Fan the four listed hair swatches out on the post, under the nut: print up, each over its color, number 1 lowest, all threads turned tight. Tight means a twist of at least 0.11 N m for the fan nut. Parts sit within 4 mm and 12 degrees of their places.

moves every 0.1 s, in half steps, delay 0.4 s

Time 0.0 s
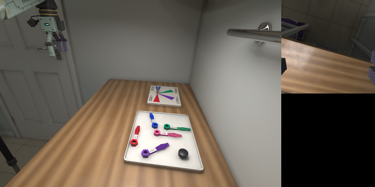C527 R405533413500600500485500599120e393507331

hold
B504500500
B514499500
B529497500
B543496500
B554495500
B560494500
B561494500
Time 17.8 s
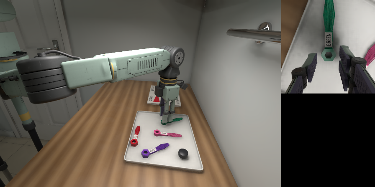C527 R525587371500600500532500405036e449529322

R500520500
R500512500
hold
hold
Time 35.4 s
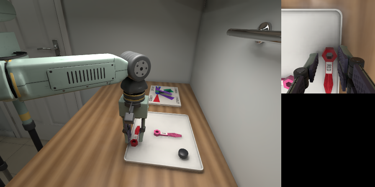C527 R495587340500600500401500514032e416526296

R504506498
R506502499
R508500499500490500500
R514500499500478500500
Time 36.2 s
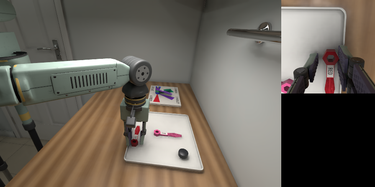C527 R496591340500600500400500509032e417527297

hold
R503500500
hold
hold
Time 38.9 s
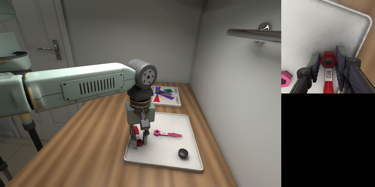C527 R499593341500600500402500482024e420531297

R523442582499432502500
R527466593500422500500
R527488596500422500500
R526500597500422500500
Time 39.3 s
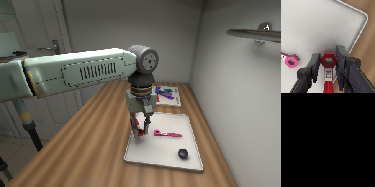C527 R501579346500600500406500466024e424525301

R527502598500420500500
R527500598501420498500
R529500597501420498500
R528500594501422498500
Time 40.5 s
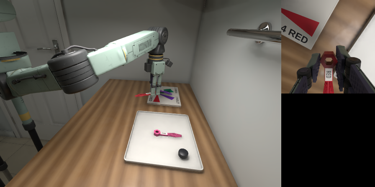C527 R517573407499600500549501413024e460530343

R524500580501434498500
R517500558501452498500
R510500532500472497500
R505498512501486498500
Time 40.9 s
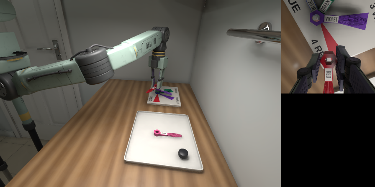C527 R523573428499600500589500454024e466531363

hold
hold
hold
R500506500
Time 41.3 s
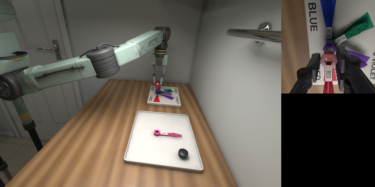C527 R526573438500600500599500484024e467532373

R502512501
R502518501
R500522500
R498526499
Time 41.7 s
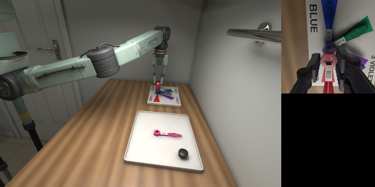C527 R526573439500600501599500485024e467532372

R500528500
R500522500
R500514500
hold
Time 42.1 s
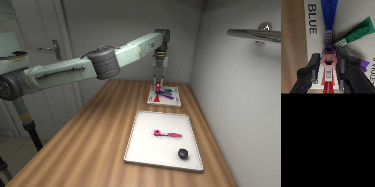C527 R526577439500600501599500484024e467534372

R500502500
hold
hold
R500500500500500500510
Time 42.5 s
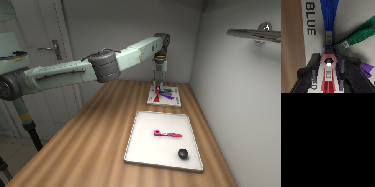C527 R526581439500600501599500484024e468536371

R500500500500500500509
hold
hold
hold
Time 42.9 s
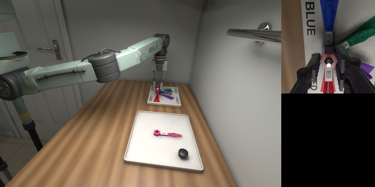C527 R526581439500600501599500484025e468536371

hold
R500488500
R501474498
R501462490
R502458476498500499506
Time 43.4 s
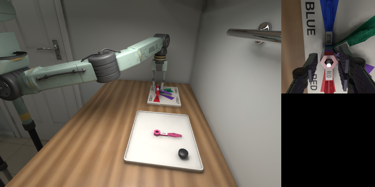C527 R526581439500600501599500484034e468536371

R503470443
R506490411
R510504388
R510512378e486514410
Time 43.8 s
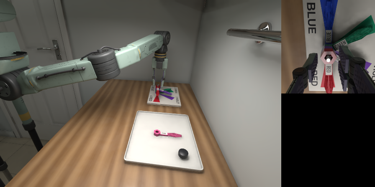C527 R526575437500600500599500484034e467532370

R509522370
R510530373
R511536368499498502500
R510538373
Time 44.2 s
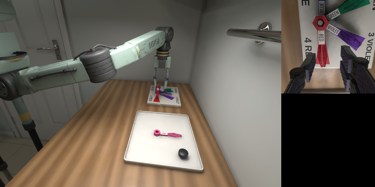C527 R528574418501600500599499484040e464532353

R508536371
R508530374
R509522370
R510514373
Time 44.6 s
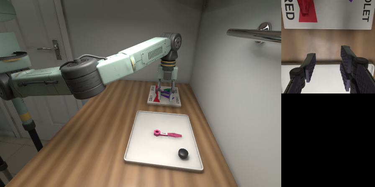C527 R530580390500600500599500485040e458537334

R509506370
R510502373500498500500
R507500379
R507500394
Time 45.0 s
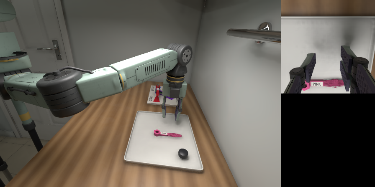C527 R532586363500600500599500485040e451540322

R506498424
R503498459
R501500483
R501500496
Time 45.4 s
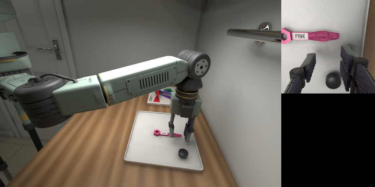C527 R534586337500600501599500486040e447540316

hold
hold
hold
R498512499
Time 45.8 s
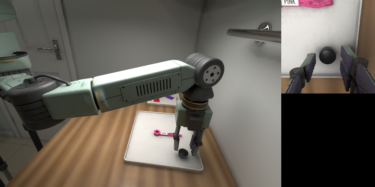C527 R535586329500600500599500486040e446540316

R496526499
R497530500
R500522500
R500512500
hold
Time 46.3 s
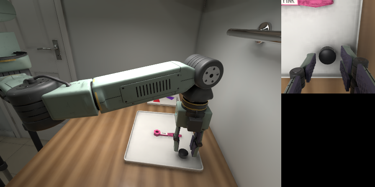C527 R534589328500600500599500486040e446541315

hold
hold
R500500500500500500483
hold
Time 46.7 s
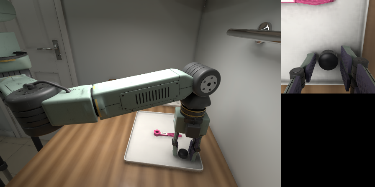C527 R534592328500600500599500486040e446543314

hold
hold
hold
hold
hold
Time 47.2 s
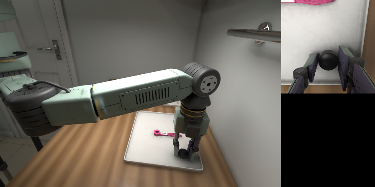C527 R534592328500600500599500486029e446543314

hold
R500488500
R500476503500498500500
R499466517500490500500
R498464537500480500500
R495474571499462502500
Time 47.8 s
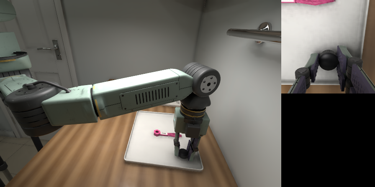C527 R534592328500600500599500486028e446542314

R495488600499446502500
R493500614500438500500e522508524
R493500624500434500500
R490492627500432500500
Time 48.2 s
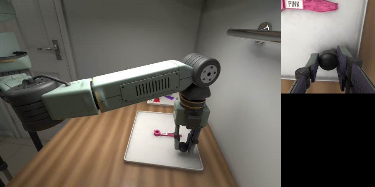C527 R534585334500600500600500497028e447539316

R492480629502432501500
R492468626502432501500
R491458623500434500500
R490456627501432498500e529462568
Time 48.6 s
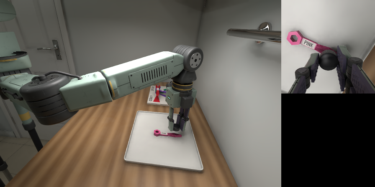C527 R532584358500600499591500542028e452539323

R491460623502434501500e524458575
R492472626502432501500e526478579
R493486627500432500500
R493498624501434498500
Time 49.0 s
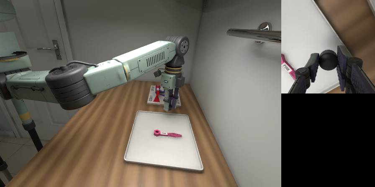C527 R530577385500600499560500580028e459534336

R491500623501434498500
R492500613501438498500
R494500601500444500500
R496500570500462500500
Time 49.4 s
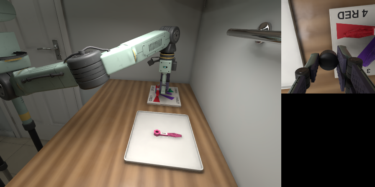C527 R528572412500600500514500599028e465531355

R497500541501478498500
R499500517501490498500
hold
hold
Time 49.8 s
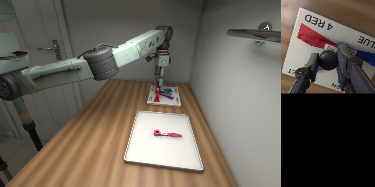C527 R526572435499600500471500596028e467531372

R500504500
R500510500
R501514498
R501514498
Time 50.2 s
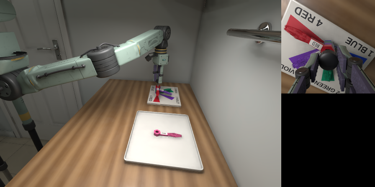C527 R526572438500600500465500593028e467532373

R500512500
R500510500
R500508500
R500504500
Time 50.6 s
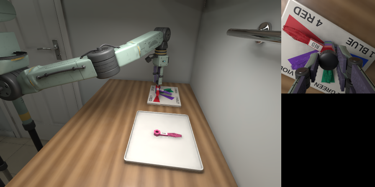C527 R526575438500600500465500594028e467533373

hold
hold
R500502500500528500500
R500502500500558500500
